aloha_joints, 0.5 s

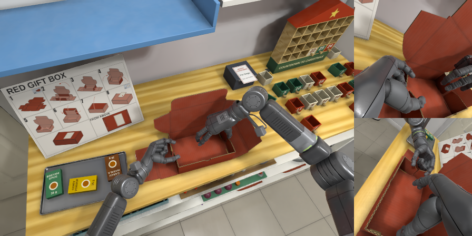R joints 67 31 -55 76 93 -82 -53, 525 -118 98, 0 0 -100, 1 100 0, 96, tips 15 -11 123, 24 106 124, 6 107 126, -10 40 66, -22 39 60. L joints 30 33 -41 94 82 -23 42, 527 37 66, 2 -97 -25, -100 -3 3, 29, tips 19 -16 124, 17 -78 125, 6 -43 71, -10 -40 63, -21 -40 56. Torso joints 315. Base. Camera 188 117 795, 55 -14 -83, -22 -97 2
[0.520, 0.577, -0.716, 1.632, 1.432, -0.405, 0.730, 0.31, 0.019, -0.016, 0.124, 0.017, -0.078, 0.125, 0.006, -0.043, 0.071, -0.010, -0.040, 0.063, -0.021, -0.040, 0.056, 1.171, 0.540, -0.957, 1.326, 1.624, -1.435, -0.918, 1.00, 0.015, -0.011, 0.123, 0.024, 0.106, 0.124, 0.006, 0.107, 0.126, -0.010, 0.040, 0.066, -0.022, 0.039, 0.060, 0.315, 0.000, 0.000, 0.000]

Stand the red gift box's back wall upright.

[0.518, 0.567, -0.722, 1.613, 1.436, -0.402, 0.713, 0.27, 0.015, -0.018, 0.124, 0.015, -0.075, 0.125, 0.006, -0.045, 0.066, -0.010, -0.040, 0.059, -0.021, -0.040, 0.053, 1.155, 0.767, -0.847, 1.349, 1.730, -1.526, -1.123, 1.00, 0.015, -0.013, 0.123, 0.024, 0.106, 0.124, 0.006, 0.106, 0.125, -0.010, 0.041, 0.066, -0.021, 0.039, 0.059, 0.315, 0.000, 0.000, -0.001]
